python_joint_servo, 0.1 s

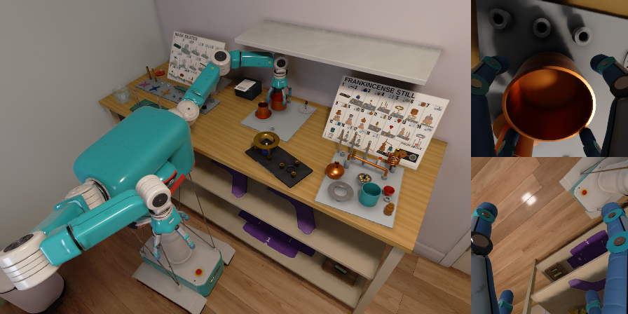R joints 121 75 -87 122 -58 88 159, 354 -222 1031, 0 0 -100, 0 100 0, 126, tips 0 -73 123, 72 0 123, 0 72 123, -72 0 123. L joints 58 112 -72 69 -65 83 18, 303 740 930, 0 0 -100, 68 73 0, 109, tips 0 61 124, 60 0 124, 0 -61 124, -60 0 123. Torso joints 342. Base. Camera 795 -503 1798, -39 60 -70, 87 48 -8
right.servo_j([2.104, 1.315, -1.522, 2.130, -1.007, 1.528, 2.777])
right.gripper.move(0.126)
right.move_thumb(0.000, -0.073, 0.123)
right.move_index(0.072, 0.000, 0.123)
right.move_middle(0.000, 0.072, 0.123)
right.move_ring(-0.072, 0.000, 0.123)
left.servo_j([1.019, 1.962, -1.252, 1.198, -1.143, 1.452, 0.315])
left.gripper.move(0.109)
left.move_thumb(0.000, 0.061, 0.124)
left.move_index(0.060, 0.000, 0.124)
left.move_middle(0.000, -0.061, 0.124)
left.move_ring(-0.060, 0.000, 0.123)
torso.move(0.342)
base.move(0.000, 0.000, 0.000)

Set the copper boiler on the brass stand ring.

left.servo_j([1.015, 1.964, -1.255, 1.205, -1.141, 1.445, 0.318])
left.gripper.move(0.106)
left.move_thumb(0.000, 0.060, 0.123)
left.move_index(0.059, 0.000, 0.124)
left.move_middle(0.000, -0.059, 0.123)
left.move_ring(-0.058, 0.000, 0.123)
